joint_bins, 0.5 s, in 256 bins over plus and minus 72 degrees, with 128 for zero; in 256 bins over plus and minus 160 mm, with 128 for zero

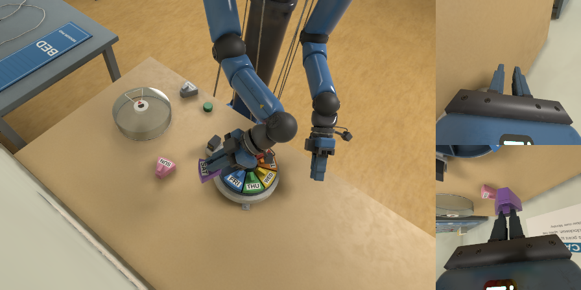R joints -41 36 65 -48 -107 90, 582 15 975, 35 -64 -69, 87 49 0, 11. L joints 16 -23 120 0 -44 -89, 455 325 890, 77 22 -60, 57 19 80, 21. Torso joints 707. Base. Camera 932 110 1677, -51 -12 -85, -34 94 7

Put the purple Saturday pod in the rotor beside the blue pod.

127 133 120 129 127 133 0 128 128 128 128 128 128 56 128 128 128 128
